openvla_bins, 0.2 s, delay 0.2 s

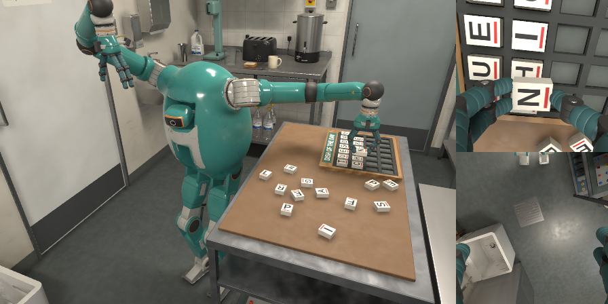R -386 -245 1105, 3 88 47, 78 27 -56, 126, tips 0 -75 146, 12 74 147, -12 74 147. L 522 -11 1262, 2 89 46, 95 13 -28, 35, tips 0 26 145, 12 -26 146, -12 -26 147. Base. Camera 679, -2 -88 -47

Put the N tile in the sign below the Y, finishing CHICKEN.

128 128 128 128 128 128 255 128 128 128 128 128 128 128 128 128 141 110 163 129 130 128 41 128 129 128 128 128 128 128 127 128 128 128 128
